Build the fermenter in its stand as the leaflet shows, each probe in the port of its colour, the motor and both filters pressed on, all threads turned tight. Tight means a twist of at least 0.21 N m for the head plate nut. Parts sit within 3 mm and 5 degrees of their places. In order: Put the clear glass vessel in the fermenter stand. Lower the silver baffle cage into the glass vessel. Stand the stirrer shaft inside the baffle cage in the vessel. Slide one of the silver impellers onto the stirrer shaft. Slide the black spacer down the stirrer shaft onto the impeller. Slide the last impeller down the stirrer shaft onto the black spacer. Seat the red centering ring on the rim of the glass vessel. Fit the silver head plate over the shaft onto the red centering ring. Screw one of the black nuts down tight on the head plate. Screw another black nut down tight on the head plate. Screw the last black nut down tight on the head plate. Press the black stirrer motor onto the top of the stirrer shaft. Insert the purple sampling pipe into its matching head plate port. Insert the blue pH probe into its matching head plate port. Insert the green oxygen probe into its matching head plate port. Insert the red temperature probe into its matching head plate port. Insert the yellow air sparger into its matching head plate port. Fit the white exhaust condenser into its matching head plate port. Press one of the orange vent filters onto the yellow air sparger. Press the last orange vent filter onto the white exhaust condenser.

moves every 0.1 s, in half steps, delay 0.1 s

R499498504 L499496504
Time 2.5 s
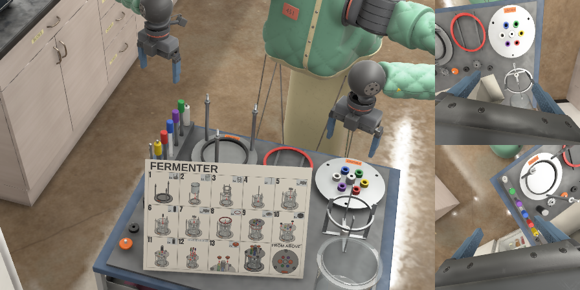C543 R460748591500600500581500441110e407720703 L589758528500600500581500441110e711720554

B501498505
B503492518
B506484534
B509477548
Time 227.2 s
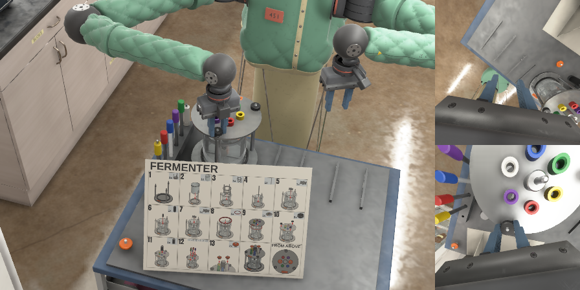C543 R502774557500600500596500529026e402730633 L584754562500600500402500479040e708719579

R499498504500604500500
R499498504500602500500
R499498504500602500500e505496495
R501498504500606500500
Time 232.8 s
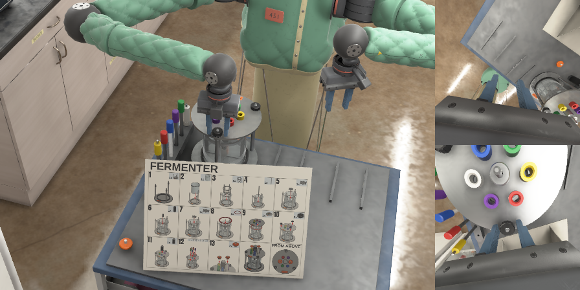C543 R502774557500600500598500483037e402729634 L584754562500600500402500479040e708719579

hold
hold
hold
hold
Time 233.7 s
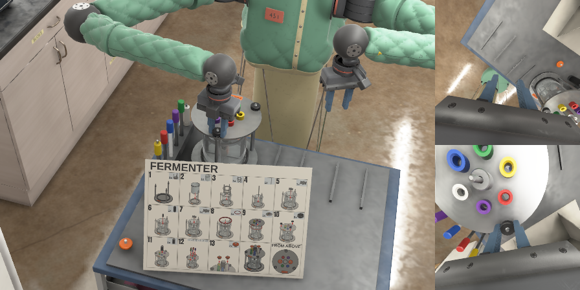C543 R502774557500600500583500445027e402729633 L584754562500600500402500479040e708719579

R499496504500602500500
R499496504500600500500e505496495
R499496504500602500500
R499496504500600500500
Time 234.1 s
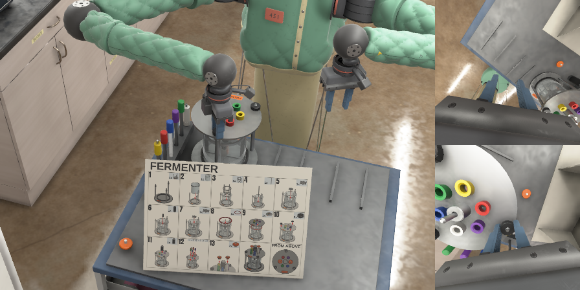C543 R502774557500600500521500402027e402727634 L584754562500600500402500479040e708719579

R499496504498600501500
R499496504498600501500e505494495
R499496504500602500500
R499496504500602500500
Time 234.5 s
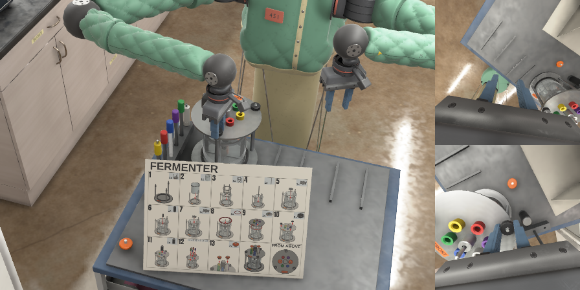C543 R502774557500600500439500420026e402725634 L584754562500600500402500479040e708718579

R499496504500600500500
R499496504500602500500e505494495
R499498504500600500500
R499498504500600500500
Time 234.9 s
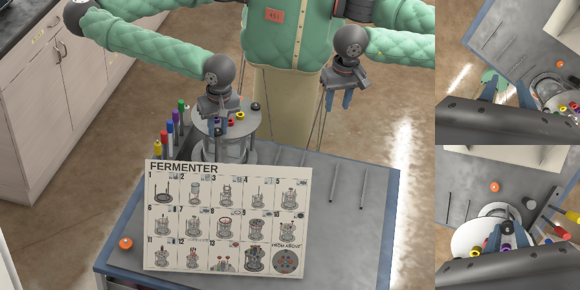C543 R502774557500600500401500484026e402723634 L584754562500600500402500479040e708719579

R499498504500602500500
R499498504500594500500e505494495
R499496504500576500500
R499496504500552500500
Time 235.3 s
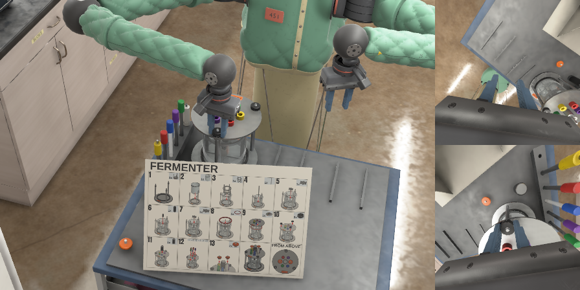C543 R502774557500600500414500551026e402721634 L584754562500600500402500479040e708718579

R499496504500544500500
R501496504500542500500
R501496504500542500500
R499496504500540500500
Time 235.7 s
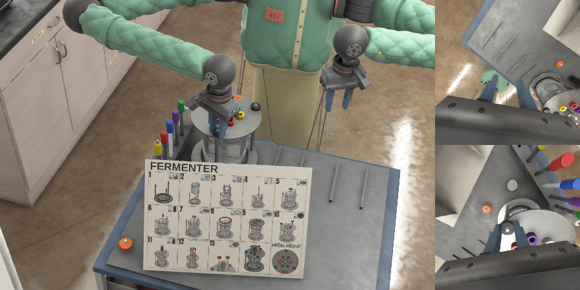C543 R502774557500600500432500573026e402721634 L584754562500600500402500479040e708719579

R499496504500540500500
R499496504500540500500e505498495
R499496504500526500500
hold
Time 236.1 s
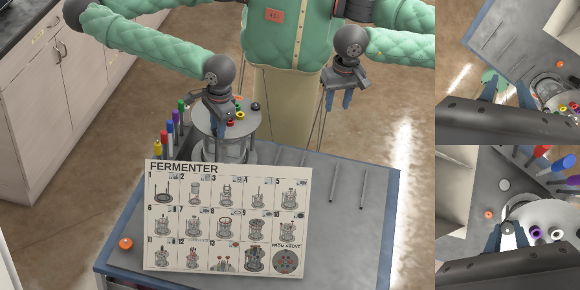C543 R502774557500600500455500589026e402720634 L584754562500600500402500479040e708719579

hold
R501496504500502500511
hold
hold
hold
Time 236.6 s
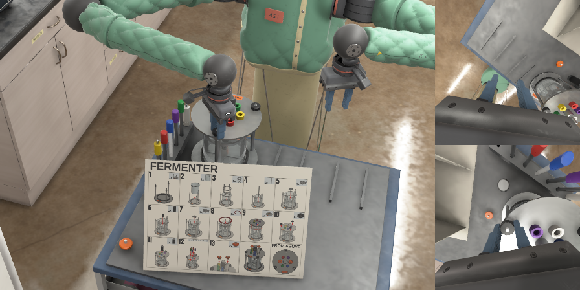C543 R502774557500600500456500590037e402720634 L584754562500600500402500479040e708719579

R499496502
R499482502
R496466501499500498504
R485452498500494500500
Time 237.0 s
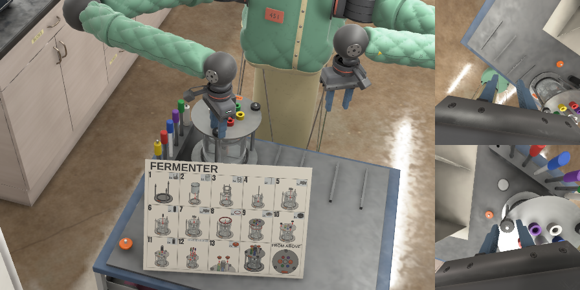C543 R502771557500600500456500590041e402719634 L584754562500600500402500479040e708719579

R469454492500488500508
R448490483500478500500
R434534478500470500504
R439566479500474500500
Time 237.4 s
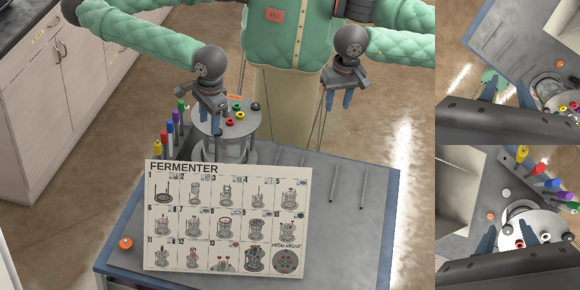C543 R494767554500600500445500583053e400717637 L585754563500600500402500479040e707719579

R454580483498480501500e489542507
R468578490498486501500e493536504
R476568494500490500503
R487552497500494500500
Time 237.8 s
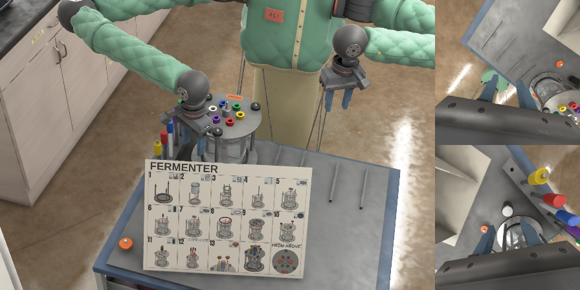C543 R484784550500600500434500575056e396725641 L584754562500600500402500479040e708718579

R494540500498496501500
R499526502
R499516504
R499508502
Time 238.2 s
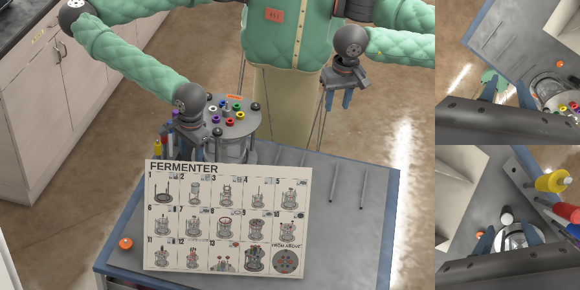C543 R483793550500600500432500573056e396730642 L584754562500600500402500479040e708718579

hold
R501498502
hold
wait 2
R501516502
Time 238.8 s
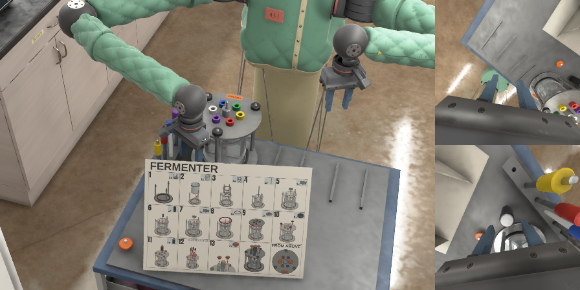C543 R483794550500600500432500573056e396731642 L584754562500600500402500479040e708718579

R500534500
R500546500
R501550502
R499542502e509520487
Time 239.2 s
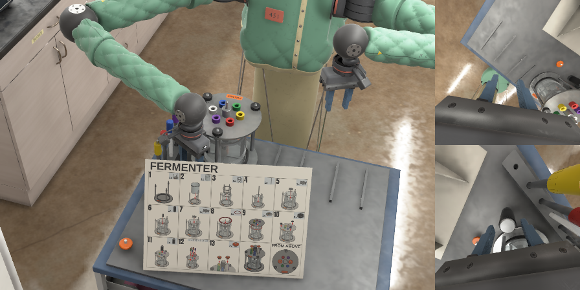C543 R483802550500600500432500573056e396734641 L584754562500600500402500479040e708718579

R499530502
R499514504
R501502504
hold
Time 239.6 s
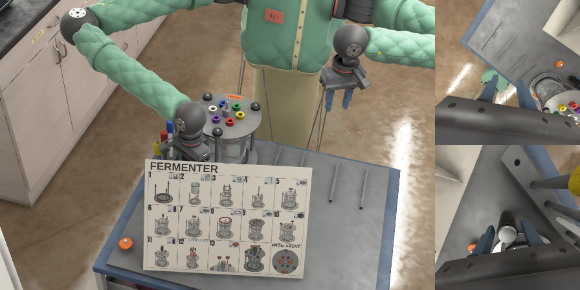C543 R483808550500600500432500573056e396737641 L584754562500600500402500479040e707719579

R501498502500500500460
R499498502500500500460
R499496502500500500460
R499496502500500500463
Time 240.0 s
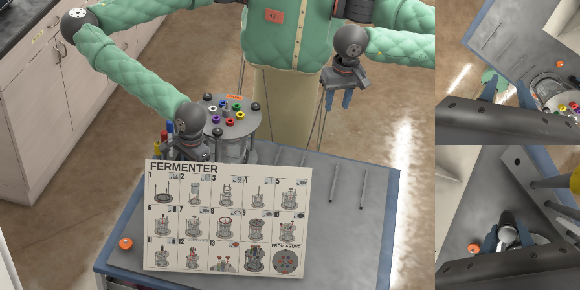C543 R483808550500600500432500573037e396737641 L584754562500600500402500479040e707719579

hold
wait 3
R501478502
R501458502
R501430502
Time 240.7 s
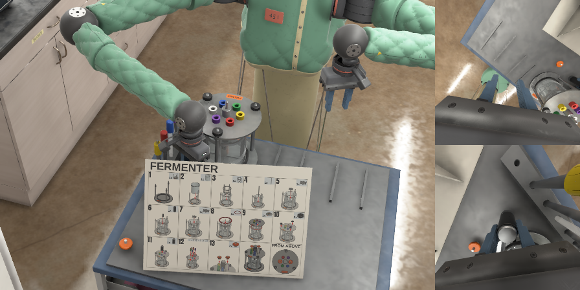C543 R483804549500600500432500573037e396735641 L584754562500600500402500479040e707719579

R499408504
R501394504e505460495
R506394507e508456492
R509394512e510456491
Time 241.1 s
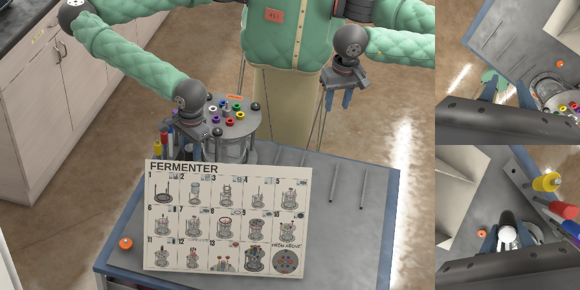C543 R483786550500600500432500573037e396729642 L584754562500600500402500479040e708719579

R513396517e509460494
R515394519e512460491
R519400524e511460493
R529410540e509464496
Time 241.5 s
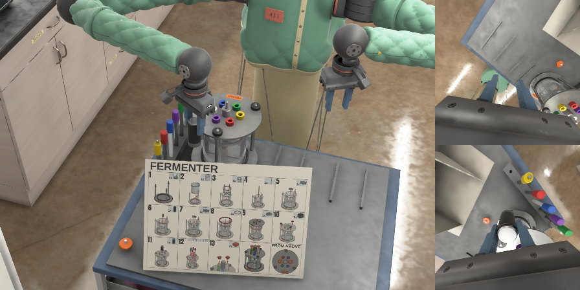C543 R487761554500600500432500573037e397716642 L584754562500600500402500479040e708719579

R543422555e511468493
R551436563e511470493
R557442570
R558446574
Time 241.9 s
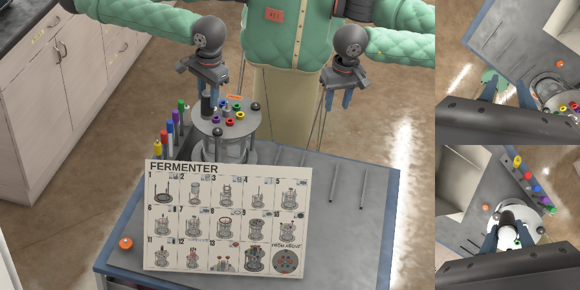C543 R498747567499600499432500573037e398708643 L584754562500600500402500479040e708719579

R555454570
R544490557
R531528540
R514548521
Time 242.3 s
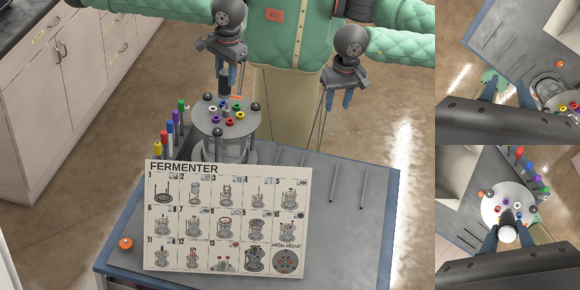C543 R507743578499600500432500573037e400704642 L584754563500600500402500479040e707719579

R502546508
R499532502
R499518504
R499506504
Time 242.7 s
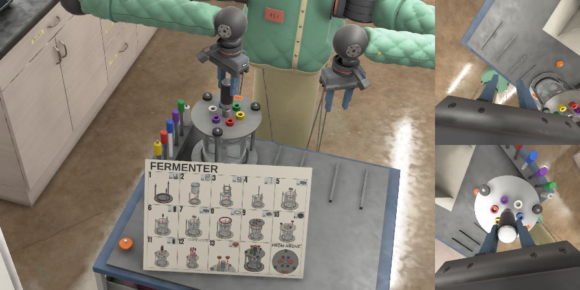C543 R509753579500600500432500573037e399710640 L584754562500600500402500479040e707719579

R499500504
hold
R499498502
hold
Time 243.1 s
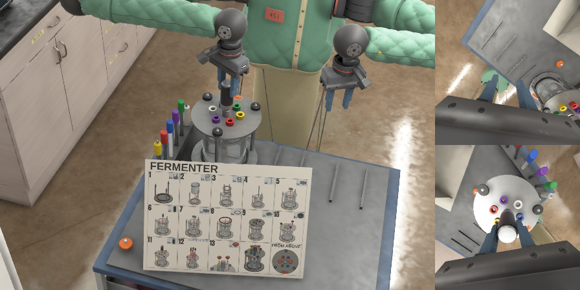C543 R509754579500600500432500573037e399710641 L584754562500600500402500479040e708719579

hold
hold
R501500504
R501504504501500498500e499504498
R501506504
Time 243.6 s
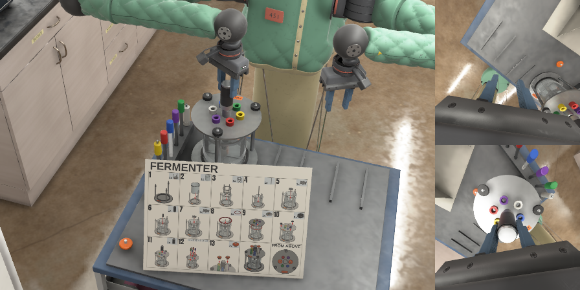C543 R509754579500600500432500573037e399710640 L584754562500600500402500479040e707719579

R499506502
R499508502
R499508502
R499506504
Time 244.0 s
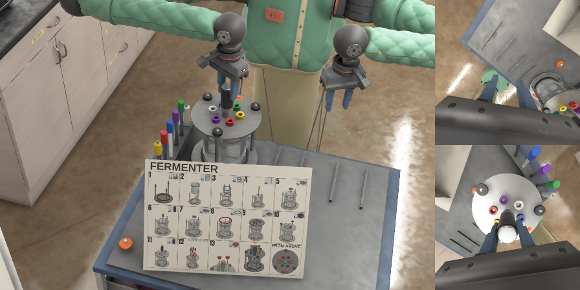C543 R509757579501600501432500573037e399711641 L584754562500600500402500479040e708719579

R499506504
R499506502
hold
hold
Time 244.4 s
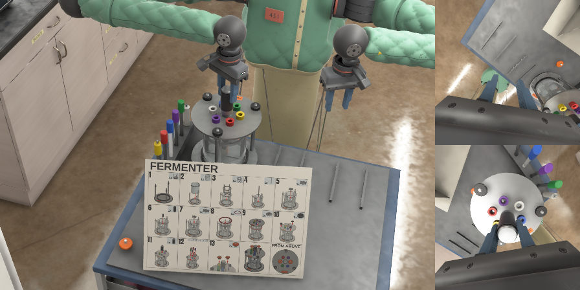C543 R509759579501600501432500573037e399712641 L584754562500600500402500479040e707719579

R499506502
R499514502
R499520502
R499526502
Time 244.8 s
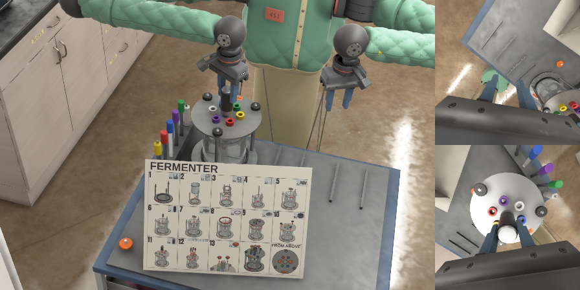C543 R509759579500600500432500573037e399712640 L584754563500600500402500479040e707719579

hold
hold
R499518502
R499508502
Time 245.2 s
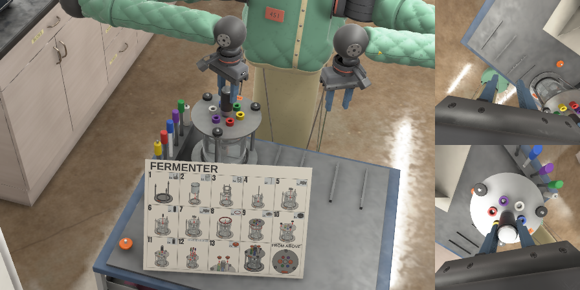C543 R509759579500600500432500573037e399713640 L584754562500600500402500479040e707719579

R499500502
R499492502
hold
hold
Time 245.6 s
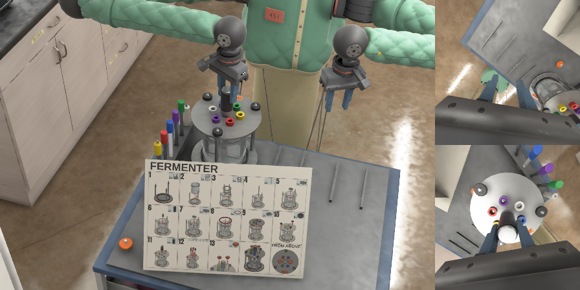C543 R509759579500600500432500573037e399713640 L584754562500600500402500479040e707719579

R499496504500500500500
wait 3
R499496504500500500511
hold
hold
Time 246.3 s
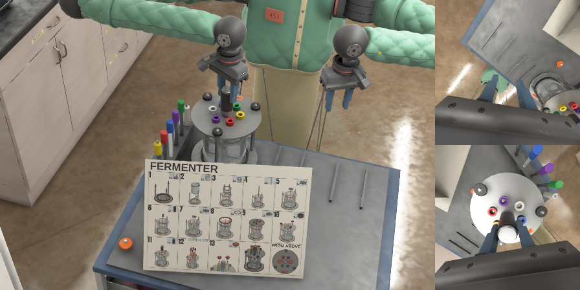C543 R509759579500600500432500573037e399712641 L584754562500600500402500479040e708719579

hold
R499492502
R498474501
R498450501
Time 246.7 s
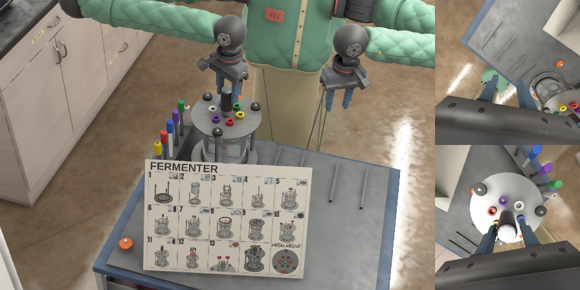C543 R509758579500600500432500573048e399711641 L584754562500600500402500479040e707719579

R499424502
R483422506500502500497
R450458513
R420500519500500500500
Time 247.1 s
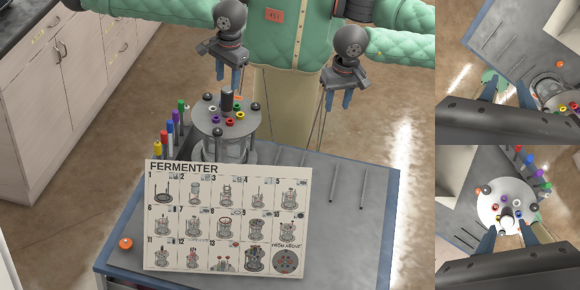C543 R507745579500600500432500574048e399706642 L584754562500600500402500479040e707719579

R410536519e449536567
R416558518500500500496
R425568515
R434570515
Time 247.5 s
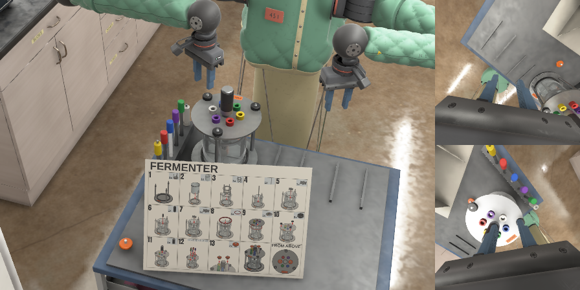C543 R490751583501600500432500574041e389713657 L584754563500600500402500479040e707719579

R438568514
R447554512498500501497
R457544511
R469534508
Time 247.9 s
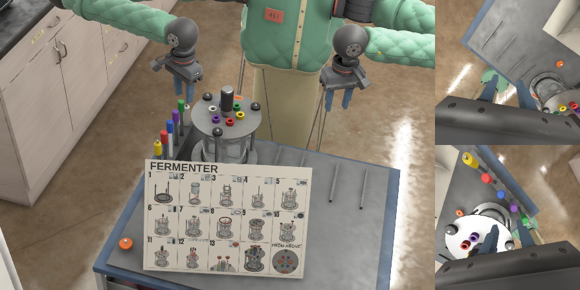C543 R476766586501600500432500574038e382722670 L584754562500600500402500479040e707719579

R481522505e496508509
R491510504
R495502503
hold
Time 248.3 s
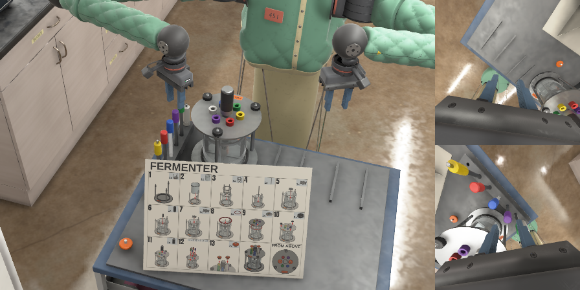C543 R471772587500600500432500574038e380724675 L584754562500600500402500479040e707719579

R501498502
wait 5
R502498501
hold
hold
R502512501
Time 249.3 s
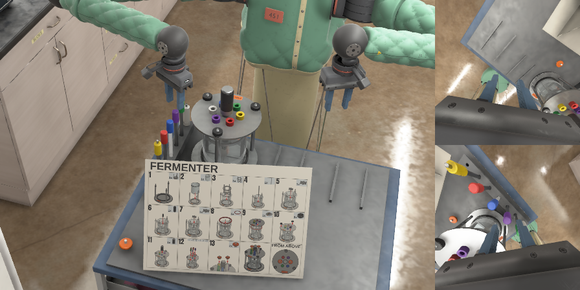C543 R470772587500600500432500574038e380724675 L584754562500600500402500479040e707719579

R503528503
R503540503
R502542501
R501536502
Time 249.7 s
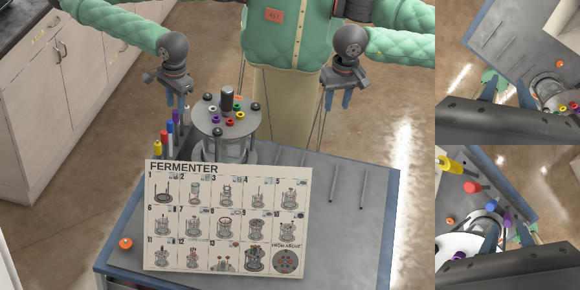C543 R471778587500600500432500574038e380727675 L584754562500600500402500479040e707719579

R501524502
R501512502
hold
hold
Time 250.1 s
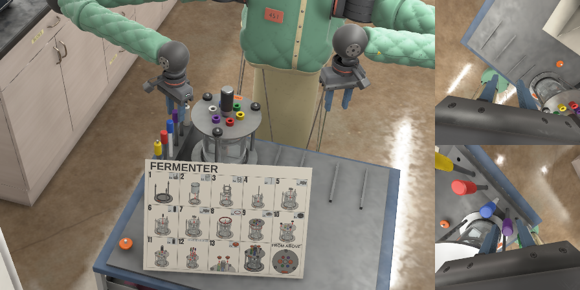C543 R471784587500600500432500574038e380730675 L584754562500600500402500479040e707719579

R502496501500500500462
hold
hold
hold
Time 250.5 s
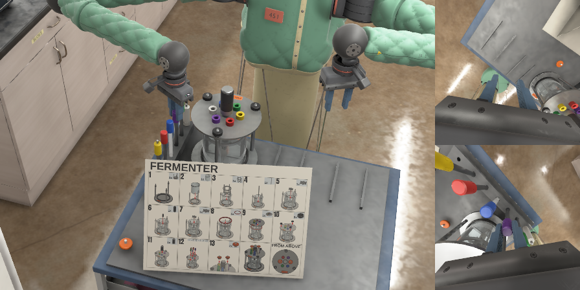C543 R471784587500600500432500574020e380730675 L584754562500600500402500479040e707719579

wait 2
R501478502
R501456502
R502428501e507470488
R504408501e509462485
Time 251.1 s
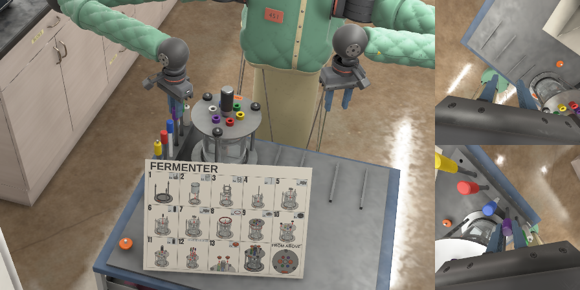C543 R471780587501600500432500574020e380728675 L584754562500600500402500479040e707719579

R512396499e514460476
R519394495e518460466
R524392490e522458459
R530392488e526452456
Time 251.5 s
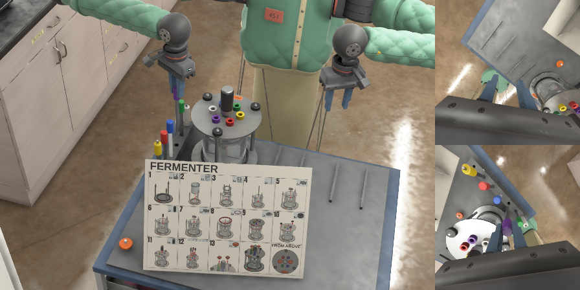C543 R473756586500600500432500574020e382716670 L584754563500600500402500479040e707719579

R536398487
R545402482
R561422474
R578436467
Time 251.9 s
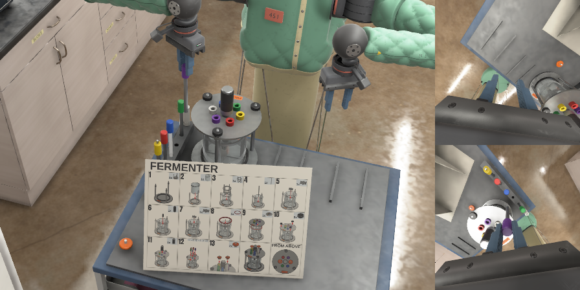C543 R480737582500600500432500574020e387708663 L584754562500600500402500479040e707719579

R584456464
R578472465e555472426
R554502478
R530524490
